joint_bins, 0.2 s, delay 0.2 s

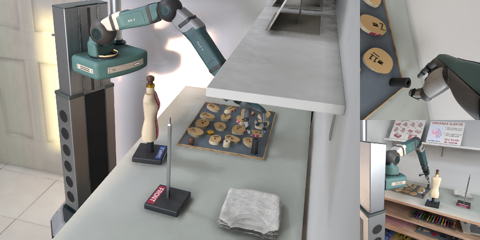R joints -17 62 78 -6 -41, 747 199 102, 36 -30 -88, 67 75 1, 22, tips 15 21 125, 15 73 126, 6 44 74. Torso joints 730. Base. Camera 1542 -1178 861, -60 68 -42, 74 67 3

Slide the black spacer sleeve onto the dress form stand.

127 132 125 127 125 57 128 128 128 128 128 128 128 128 128 128 128 128 128
